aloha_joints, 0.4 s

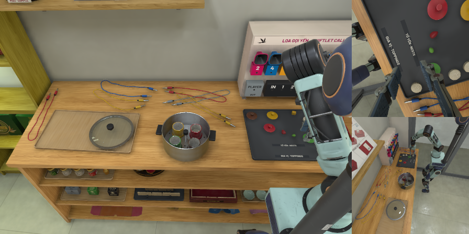R joints -41 42 -65 125 54 49 -144, 412 -83 123, 1 0 -100, 100 -8 1, 46. Torso joints 403. Base. Camera -319 443 1006, 68 4 -73, 3 -100 -3
[-0.714, 0.736, -1.142, 2.174, 0.945, 0.858, -2.519, 0.34, 0.403, 0.000, 0.000, 0.000]

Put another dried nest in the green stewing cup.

[-0.405, 0.799, -1.053, 2.122, 0.993, 0.829, -2.779, 0.34, 0.402, 0.000, 0.000, 0.000]
